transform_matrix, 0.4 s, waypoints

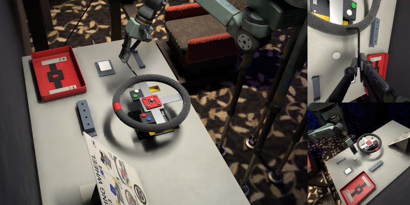R 756 -45 1022, 48 10 -87, 87 6 49, 4. Base. Camera 1033 967 1844, -26 -65 -71, -94 33 4
matrix: -0.105 0.868 0.485 0.756 0.993 0.064 0.099 -0.045 0.055 0.492 -0.869 1.022; gripper: 0.004
base: 0.000 0.000 0.000

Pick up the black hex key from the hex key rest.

matrix: -0.697 0.589 0.408 0.761 0.717 0.567 0.405 0.027 0.007 0.575 -0.818 1.032; gripper: 0.000
base: 0.001 0.000 0.000
